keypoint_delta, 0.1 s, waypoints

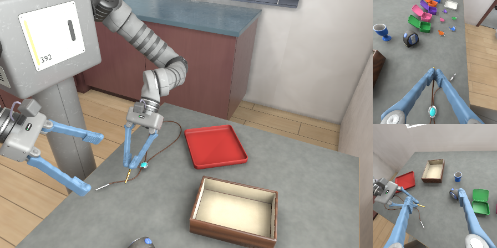R -204 435 435, 76 64 10, 3 12 -99, 124. L -156 585 576, -28 70 -65, -93 -2 37, 0. Camera 692, 1 60 80, 100 -1 0

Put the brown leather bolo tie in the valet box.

R500500500 L500477503501499499501499500
